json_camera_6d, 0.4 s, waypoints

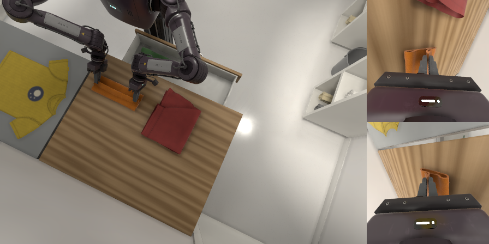R -479 -230 1186, -28 73 62, 31 -54 78, 4. L -262 -126 1168, -28 73 62, -31 54 -78, 4. Base. Camera 2011, 0 -19 -98
{"right": {"position": [-0.479, -0.230, 1.186], "rotation": [-0.908, -0.413, 0.075, 0.312, -0.543, 0.780], "gripper": 0.004}, "left": {"position": [-0.262, -0.126, 1.168], "rotation": [0.907, 0.415, -0.075, -0.314, 0.545, -0.778], "gripper": 0.004}, "base": [0.000, 0.000, 0.000]}

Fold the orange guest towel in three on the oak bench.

{"right": {"position": [-0.474, -0.238, 1.197], "rotation": [-0.908, -0.413, 0.075, 0.293, -0.497, 0.816], "gripper": 0.002}, "left": {"position": [-0.255, -0.135, 1.178], "rotation": [0.907, 0.414, -0.077, -0.294, 0.493, -0.818], "gripper": 0.002}, "base": [0.000, 0.000, 0.000]}
